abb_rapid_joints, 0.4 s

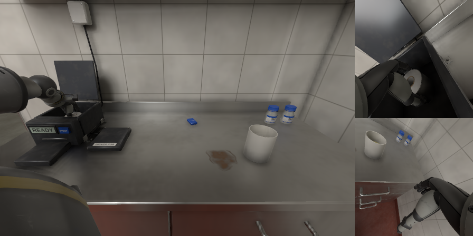R joints 126 41 -64 124 -106 106 -105, 603 -100 165, -7 0 -100, 100 0 -7, 81, tips 13 -10 103, 18 89 104, 3 90 105, -11 90 102, -24 88 86. L joints 96 120 -76 86 78 -46 40, 392 778 56, 4 7 -100, -50 -86 -8, 58, tips 13 -6 105, 18 -76 105, 3 -77 105, -11 -72 103, -23 -74 92. Torso joints 126. Camera 303 65 343, 63 63 -45, 71 -71 0
T_ROB_R: MoveAbsJ [126.0,41.0,-63.9,123.6,-105.5,106.4,-104.7], vmax, fine, tool0;
T_ROB_R: g_MoveTo 80.6;
T_ROB_R: Set_thumb [12.5,-10.4,103.3];
T_ROB_R: Set_index [17.8,89.0,104.3];
T_ROB_R: Set_middle [3.3,89.6,105.3];
T_ROB_R: Set_ring [-10.5,89.9,102.2];
T_ROB_R: Set_little [-23.7,87.8,85.8];
T_ROB_L: MoveAbsJ [95.5,119.8,-76.2,86.5,78.2,-45.7,39.5], vmax, fine, tool0;
T_ROB_L: g_MoveTo 57.5;
T_ROB_L: Set_thumb [12.7,-6.2,104.5];
T_ROB_L: Set_index [17.9,-75.7,105.3];
T_ROB_L: Set_middle [3.3,-77.0,104.9];
T_ROB_L: Set_ring [-10.7,-72.2,102.5];
T_ROB_L: Set_little [-23.0,-73.6,91.7];
Set_torso [125.7];

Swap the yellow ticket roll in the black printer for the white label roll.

T_ROB_L: MoveAbsJ [95.5,120.3,-76.4,87.4,77.8,-45.6,40.2], vmax, fine, tool0;
T_ROB_L: g_MoveTo 59.5;
T_ROB_L: Set_thumb [12.7,-5.2,104.5];
T_ROB_L: Set_index [18.0,-76.8,105.2];
T_ROB_L: Set_middle [3.3,-78.1,104.9];
T_ROB_L: Set_ring [-10.7,-73.2,102.5];
T_ROB_L: Set_little [-23.2,-74.1,91.6];
